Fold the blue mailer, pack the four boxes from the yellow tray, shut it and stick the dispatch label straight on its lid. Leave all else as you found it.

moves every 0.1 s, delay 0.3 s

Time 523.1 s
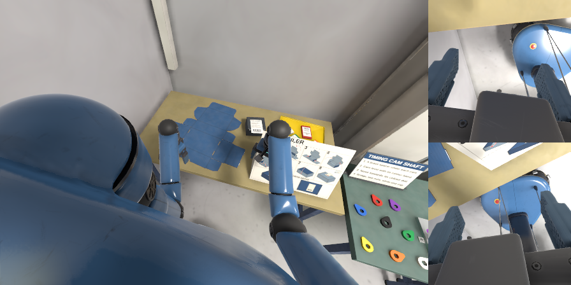C555 R560673343500600500584500445094e557638266 L456688357500600500584500446094e463655281 E533555

hold
R500504492501495500500 L507501494500505500500
R500510479502487501500 L519504484500513500500
R501516465503480501500 L531507474500520500500
R502520454503474501500 L540509465500526500500
R503523448504471501500 L544510461500530500500
R503524448504470501500 L545510461500531500500
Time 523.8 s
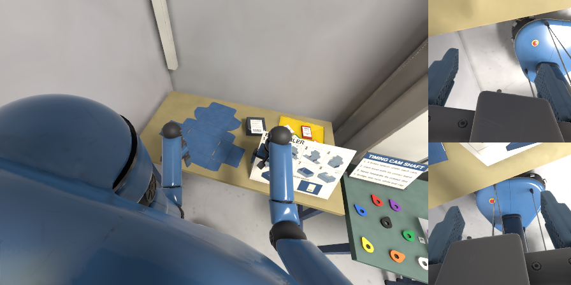C555 R560677334499600503592502461094e557644256 L464690350500600500573500432094e465655273 E533555

R501524449503469501500 L545511462500530499500
R499524450503468500500 L545511463500530499500
R496524450504468500500 L545511463499531499500
R493523450504469501500 L545511462499532499500
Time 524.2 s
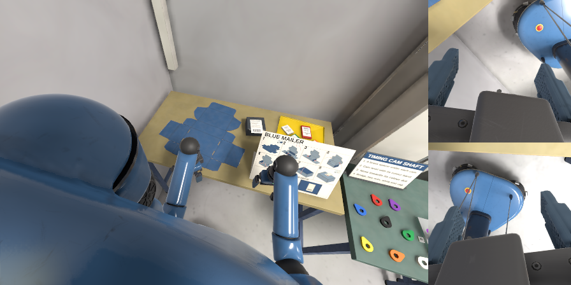C555 R561688312495600507600505506094e556653232 L483694334499600500535501406094e460654260 E533555

R490523450504469501500 L546511461500531499500
R488522450504469500500 L547511461500530499500
R488519455504473500500 L546511462499530499500
R490516463503478500500 L546511462499530499500
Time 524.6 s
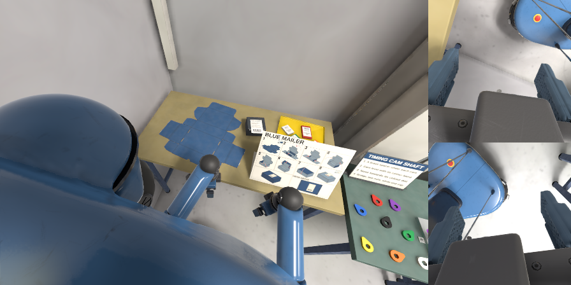C555 R558698290490599510585503552094e554655206 L503699317499600501488500401094e452653257 E533555

R494511477502486500500 L542510466499527500500
R498505491501494500500 L534508473499522500500
L523505483499514499500
hold
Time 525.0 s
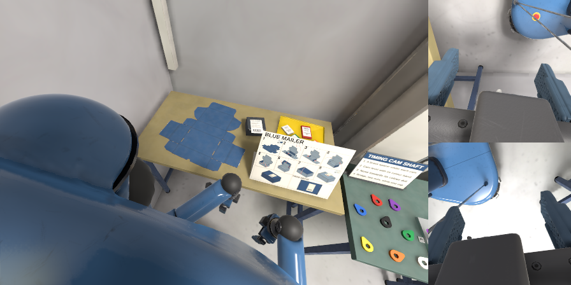C555 R554705274487598511564500577094e552652188 L522704301499600501447500415094e452654266 E533555

L503500499500501499500
hold
hold
B501502501
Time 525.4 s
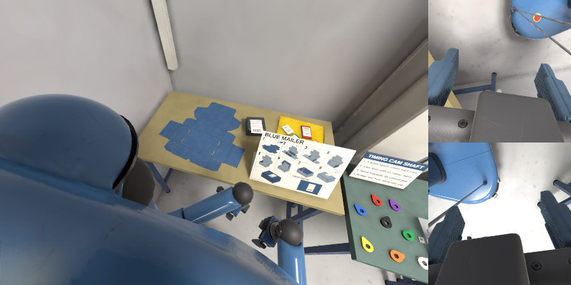C555 R554705273486598511563500578094e551651187 L527705297500600500437500422094e453654268 E533555

B505508503
B509517506
B514526508
B518534511
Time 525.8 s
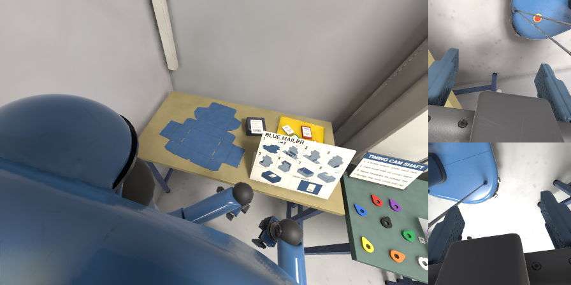C555 R554705274486598512563500578094e551651189 L528705297500600501437500422094e453654269 E533555

B522540514
B525546516
B527551517
B529555518
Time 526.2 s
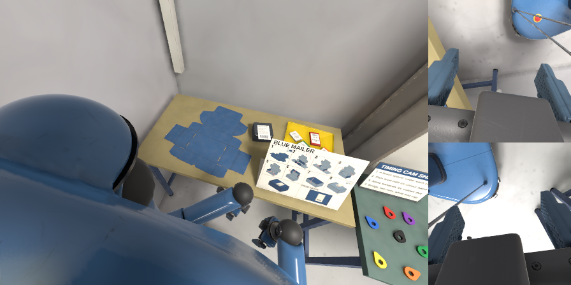C555 R554705274486598511563500578094e551651188 L528705297500600500437500422094e453654268 E533555

B530558520
B531560521
B532560521
B532559520
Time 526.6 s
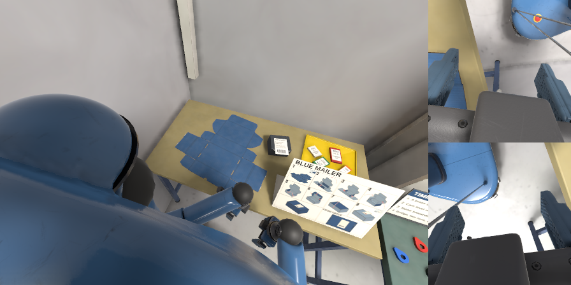C555 R554705274486598511563500578094e551651188 L528705297500600500437500422094e453654268 E533555

B531558519
B529555518
B526550517
L500499498 B523544516
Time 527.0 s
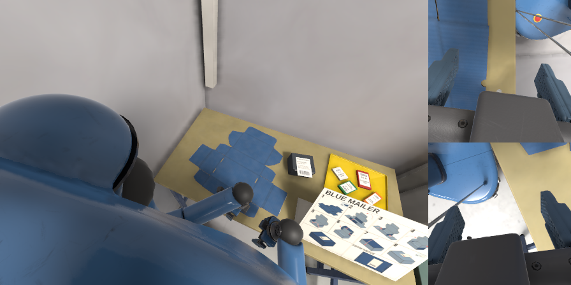C555 R554705273486598511563500578094e551651187 L528705296500600500437500422094e454654267 E533555

B520538514
B517532511
B513524508
B509516505
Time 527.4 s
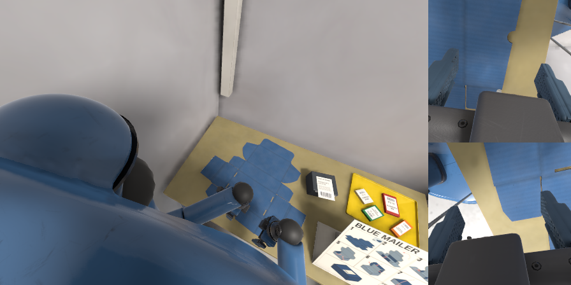C555 R554705273487598511563500578094e553651184 L528705296500600500437500422094e456654265 E533555

B505507503
hold
hold
hold
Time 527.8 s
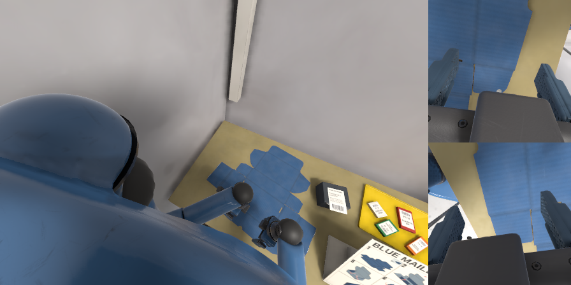C555 R554705273487599511563500578094e552651186 L528705296500600500437500422094e454654266 E533555

hold
hold
B500500500
E488500
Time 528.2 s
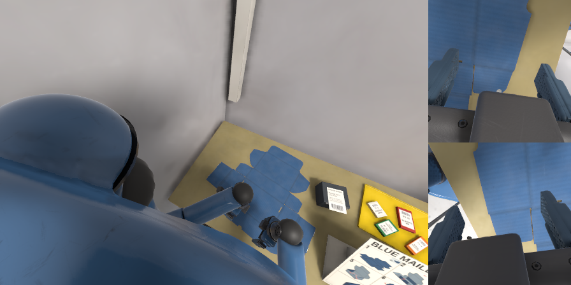C555 R554705274486598511563500578094e551651189 L527705297500600500437500422094e453654269 E533555

E462501
E429502
E400502
E386503
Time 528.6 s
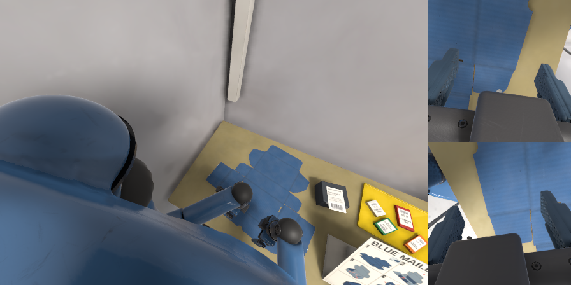C555 R552705276486598510559500581094e554651190 L525705298500600500441500419094e452654265 E530555

E391503
E413502
E447501
hold
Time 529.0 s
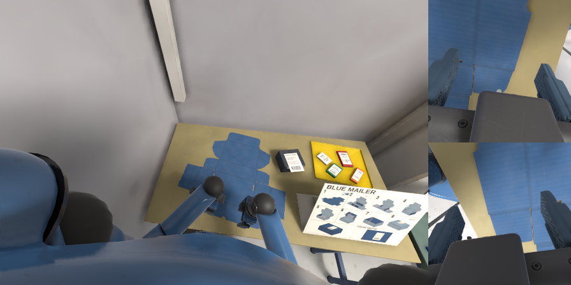C556 R528705293483598503518500598094e567651216 L494705301500600500482500402094e443654240 E505556

hold
hold
hold
hold
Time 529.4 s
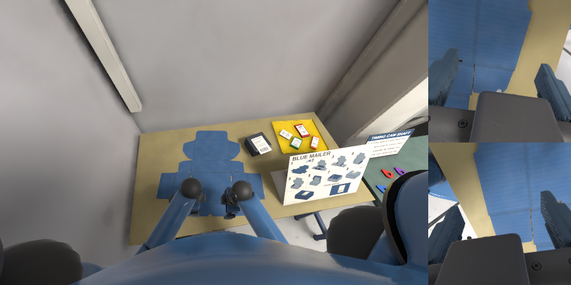C556 R516705297482598500500500600094e568651228 L481705298500600500500500400094e442654229 E494556

hold
R495508499506499502468 L503512501
R490516497512499505500 L506524501499500500500
R488519496514499506500 L506528501
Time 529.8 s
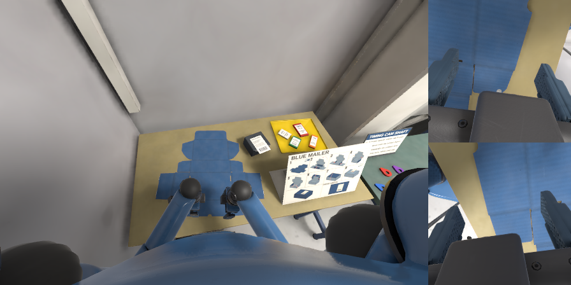C556 R516705297482598500500500600094e569651228 L481705298500600500500500400094e442654229 E494556

R488518496515499506500 L506528501
R488518496515499506500 L506528502499500500500
R488517497514499506500 L506526502
R488517497514498505500 L504519501
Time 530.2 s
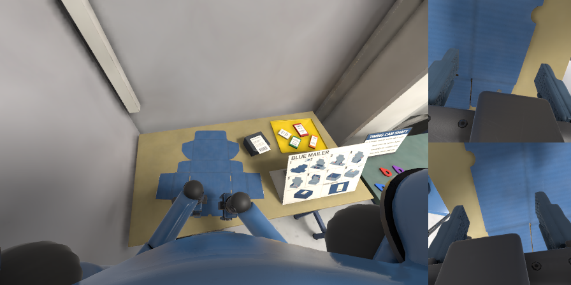C556 R511713296475595519499480598067e577648224 L484717299500600499500499400094e443654231 E494556

R489516496514498505500 L501513500
R493509497508499504500 L500510500
R497503499 L499512499
R499502501 L499515500
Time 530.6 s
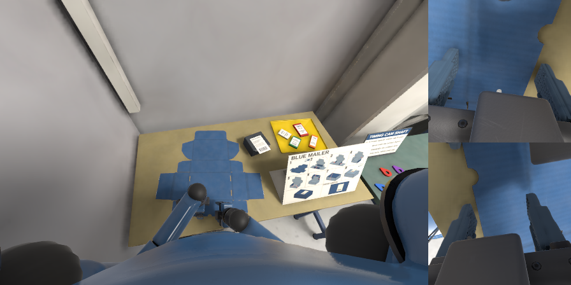C556 R506720294467587538499460592062e587646227 L485725299500600498500498400093e444655233 E494556

L499518499
L499518499
hold
hold
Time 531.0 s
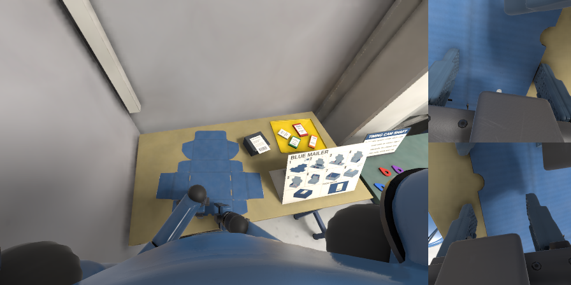C556 R506721295466585540499457590061e588646229 L485726301500600502500502400093e444655234 E494556

L499516499495500500490
L499514499
hold
hold
hold
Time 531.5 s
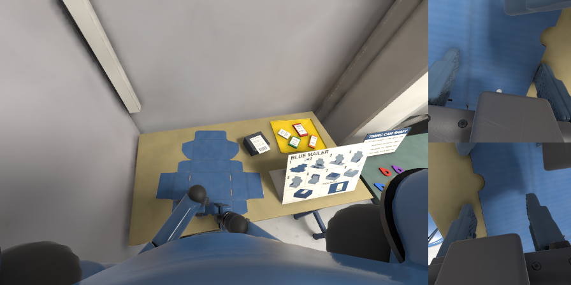C556 R506721295466585540499458591061e588646229 L485726301500600502500502400093e444655234 E494556

L499514499494500500500
L499513499492500500500
L499511499489500500488
L499510499485500500500
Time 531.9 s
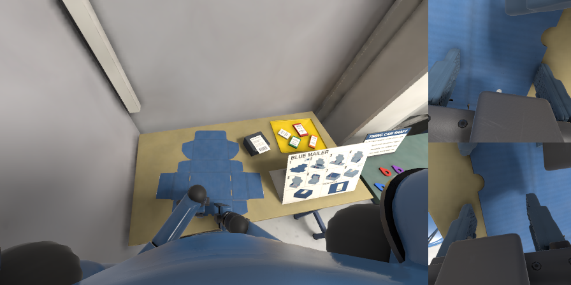C556 R506721294466585539499458591061e588645229 L485726301500600502500502400090e444655234 E494556

L499508499483500500500
L499508499482500500500
R500502502500500500500 L499507499481500500500
L499507500480500500500
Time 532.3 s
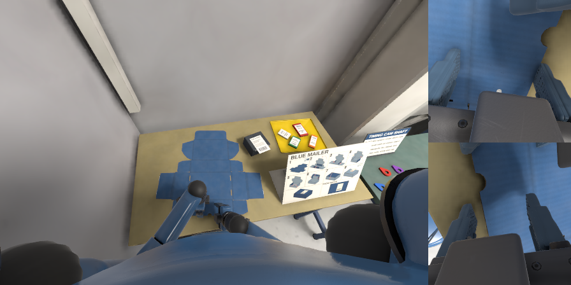C556 R505721294466585539499458591061e588646229 L485724301500600491500491400090e447655238 E494556

L499508500481500500500
L499510500486500500500
hold
hold
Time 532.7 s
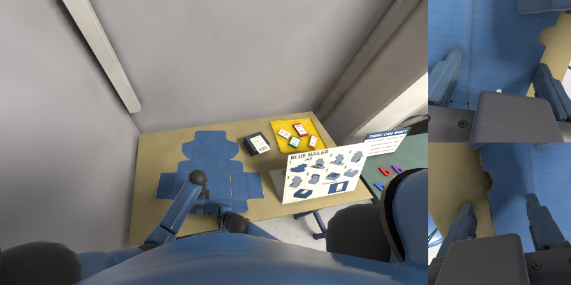C556 R505721295466585540499457590061e588645229 L485722302500596471500471404087e451655248 E494556

hold
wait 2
R500499514 L499512499
R500497523 L499511499495500500510
R499498519 L499511500495500500505
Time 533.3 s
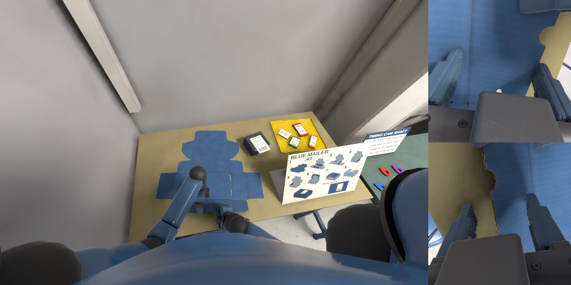C556 R505721295466585540499457590061e588645229 L485722302500595468500468405086e452654250 E494556

hold
R500500503
hold
hold
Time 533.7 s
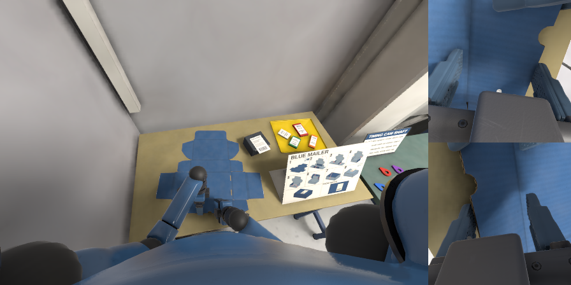C556 R505720300466585540499457590062e583647227 L486722301500595468500468405085e452654250 E494556

R500499504 L499511500
R500496506498500500500
R500491508495500500500 L499510500
R500487511492500500500
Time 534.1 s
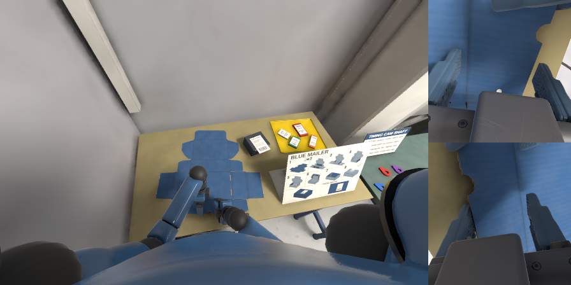C556 R505720300466585540499458591062e583647227 L485721301500595467500467405088e452654250 E494556

R500485513489501500500
R499486516485501500500 L499510500496500500500
R499487519481500500500
R498491520480500501500
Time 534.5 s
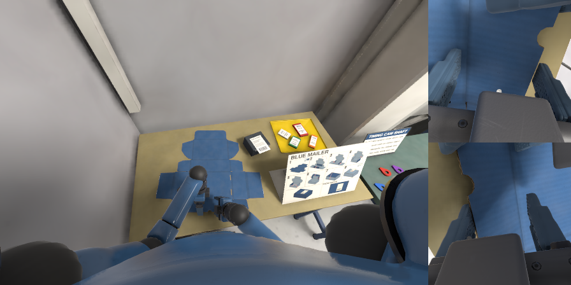C556 R506715302466589532499466594062e577648226 L485721301500595467500467405089e452654250 E494556

R498495518481500501460
R499498513488501500460
R499500508496501500460
R499501504
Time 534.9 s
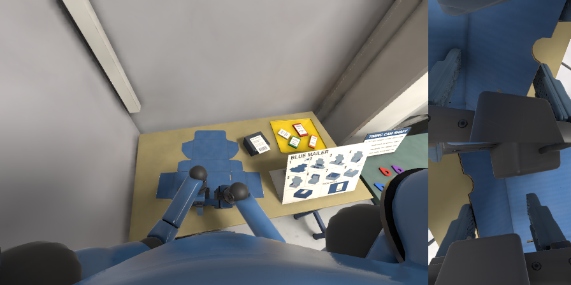C556 R506711308466594506499493600062e563653237 L486721302500594467500467406088e452654250 E494556

R500502504501501500460
R500502505500501500465
hold
hold
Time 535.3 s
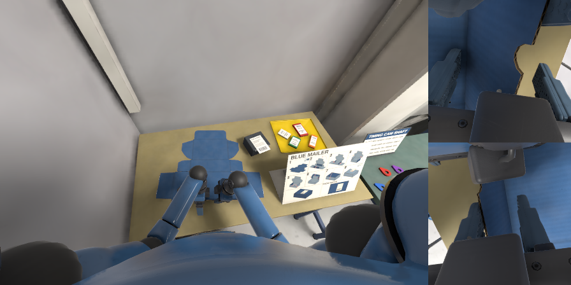C556 R505710309466594500499500600027e561654239 L486721302500595467500467405089e452654250 E494556

hold
hold
L498495501500499498500
R500503501 L496480504503497496500
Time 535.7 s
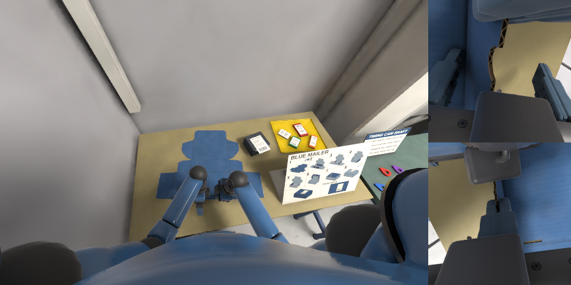C556 R505709310465594500499499600003e561654239 L485721301500594467500467406088e452654250 E494556

L491463512507495493500
L486453519511494490500
L478455526512495489500
L473461532512496489460
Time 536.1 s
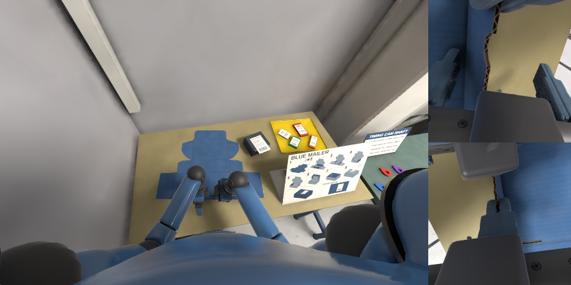C556 R505709309465594500499500600002e561654237 L484715302505596472502471404091e450655244 E494556

L468471538510498489460
L465481542508500489460
L463492543505502489500
R500502500 L463499543502504489460
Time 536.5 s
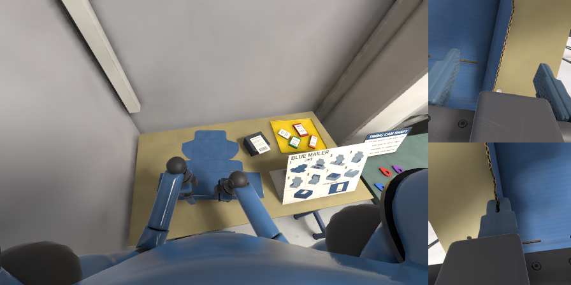C556 R505709310465594501499499600002e562654238 L474697314523597490506489401091e448655244 E494556

R501499499499500502500 L463507542500505490460
R502495500500500504500 L465514540498505491460
R503492500500500505500 L470519535496505492460
R503492500499500505500 L474521531495504494460
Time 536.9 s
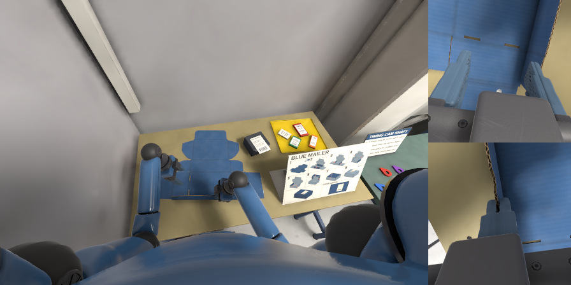C556 R505709309465594500500500600002e562654237 L460694330538592495501494400060e446653255 E494556

R503493499499500505500 L479523526496502496470
R503494499499500504500 L486526521497500498500
R502495499499500504500 L490528517498499499500
R502496499 L492528515498498500500
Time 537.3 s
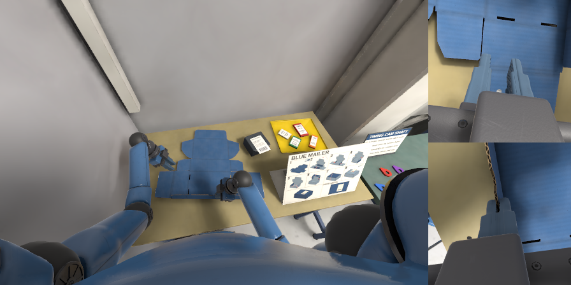C556 R507706309459591500499500600002e561653235 L446702347550586486492488401008e436644281 E494556

R501498499500500502500 L497530511500494502500
R500499500 L501530506502492504500
L502519501
L501506500
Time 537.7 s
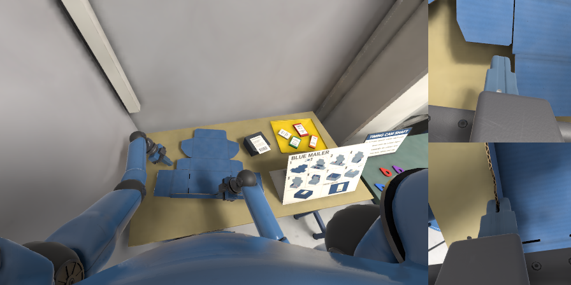C556 R508704309456590500499500600002e561653233 L441714355552584484494485401000e432634294 E494556

hold
L500500500500499500500
hold
hold
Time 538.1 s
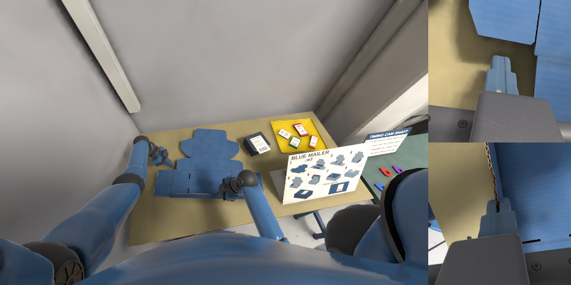C556 R508704309456590500499499600002e561653234 L442721356550586488500486401000e432634295 E494556

L513502500
L524501500
L523489500
R500501500 L517476499
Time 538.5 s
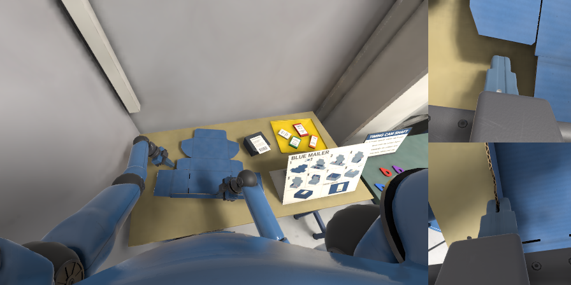C556 R508704309456590500499499600002e561653234 L442721356550586489501486401000e433635294 E494556

R497503500500500500500 L519476498500501501500
R494506500500499498500 L523483498500501504500
R494509500500499498500 L528491499499501506500
R495510500499499497500 L530497500499501508500
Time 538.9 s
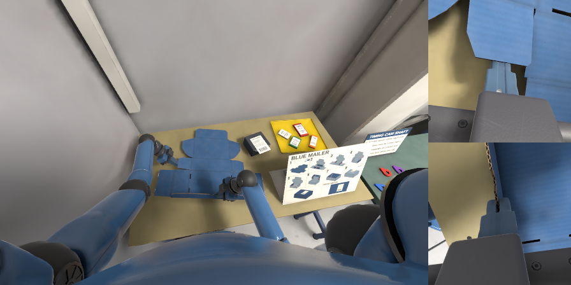C556 R508704309457590500500500600002e561653234 L451715356549586489501487401000e438640288 E494556

R496509500499499497500 L527502504500501508500
R497509499499499497500 L523506506500502509500
R498506499500499498500 L525511505500502510500
L527516502500501510500
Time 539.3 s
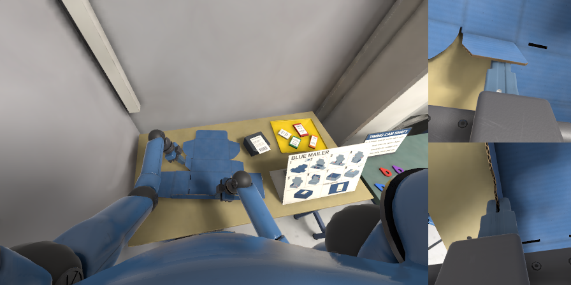C556 R506708309463593501500499600002e562653236 L461711356541590488501486401000e444642286 E494556

R499503500 L523520501500501510500
L516521500500501509500
L509517501500501506500
L503511501500501503500
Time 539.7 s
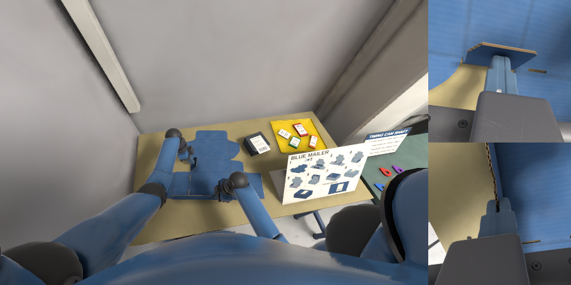C556 R505709309465594501500499600002e562654237 L474717358526596487501486401000e453639290 E494556

L501505501
hold
hold
hold
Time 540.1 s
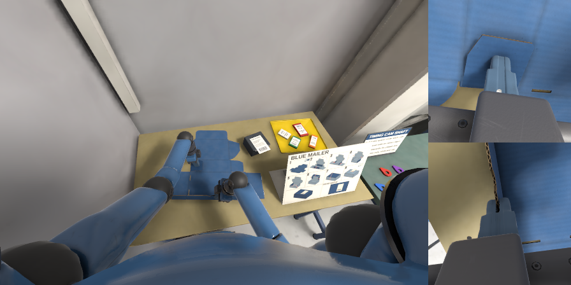C556 R505709309465594501500499600002e561654237 L477723358517598486501486401000e456636293 E494556

L500486493501500499540
L501471486501500499540
L500466479502500499540
L497468468502499499540
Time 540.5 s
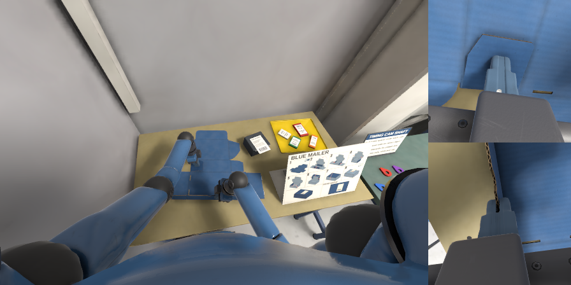C556 R505709309465594501500499600002e561654237 L477723358517598487501486401000e455639290 E494556

L494472457502500499540
L491476453502500498534
L486480451502500498500
L480486451501500499500
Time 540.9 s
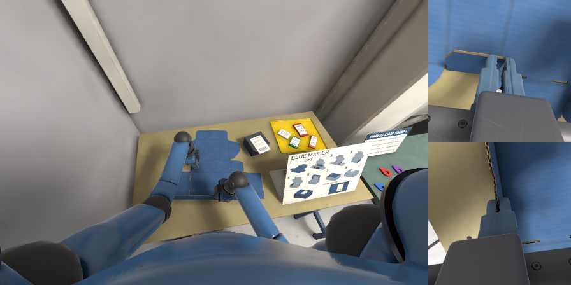C556 R505709309465594501500499600002e562654237 L477709347519598490501490401023e453649271 E494556

L475492451501500499500
L472496451502500498500
L473498451502500498500
L477500450502500499500
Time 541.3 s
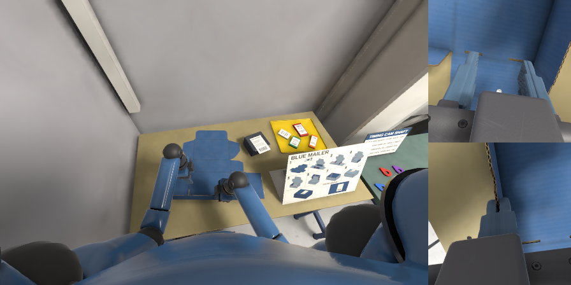C556 R505709309465594501500499600002e562654237 L470701326521598494501494400050e448654248 E494556

L483505451502500499500
L490522463502500499500
L494534481502500500500
L494525505501500500500
